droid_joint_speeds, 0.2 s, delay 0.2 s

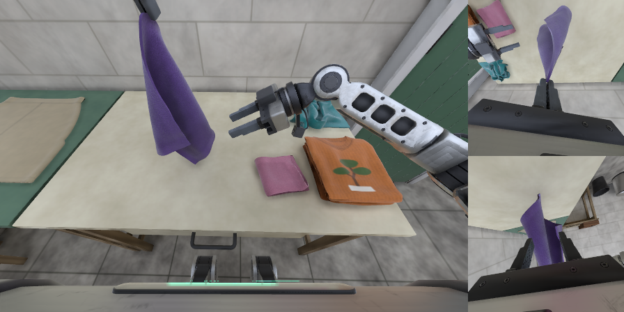R joints 58 42 -58 110 104 -55 -38, 418 -2 977, 1 87 -50, -100 1 0, 50. L joints 115 37 -73 96 100 -103 42, 449 135 1186, 34 -13 -93, 35 94 0, 2. Torso joints 370. Base. Head 0 52. Camera 115 0 1236, 62 0 -79, 0 -100 0

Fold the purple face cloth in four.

[-0.22, -0.38, 0.11, -0.43, 0.40, -0.15, -0.71, 0.57, 0.00, 0.00, 0.00, 0.00, 0.00, 0.00, 0.00, 1.00, 0.000, 0.000, 0.000, 0.00, 0.00, 0.00]
